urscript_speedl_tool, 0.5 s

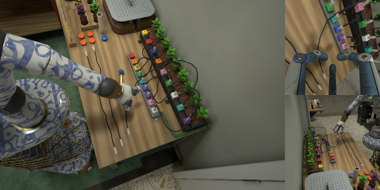R 20 793 354, 40 88 25, 81 -21 -55, 26, tips 0 -21 133, 18 10 133, -18 11 132. Base. Camera 929, 9 90 42, 100 -9 0

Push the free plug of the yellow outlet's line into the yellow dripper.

speedl(in_tool([-0.232, 0.073, 0.038, 0.48, -0.46, -1.05]), a=5)
rq_move(208)
set_thumb([0.000, 0.000, 0.000])
set_index([0.000, 0.000, 0.000])
set_middle([0.000, 0.000, 0.000])
set_base([0.000, 0.000, 0.000])
